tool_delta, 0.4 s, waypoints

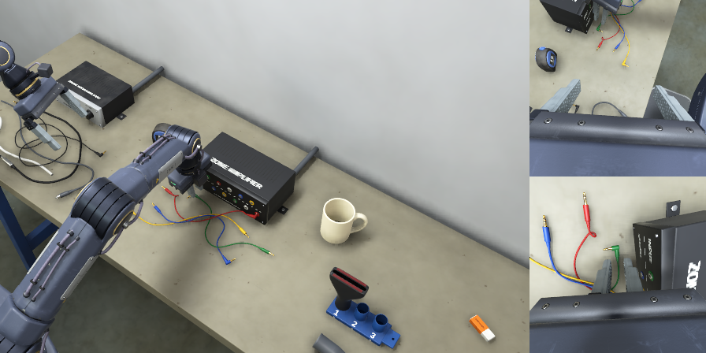R -144 1188 969, 7 98 17, 63 -18 76, 18. L -439 996 993, 58 79 -20, -32 0 -95, 110. Camera 1233, 3 76 65, 100 -3 0

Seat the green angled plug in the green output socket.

R501500530500501500500
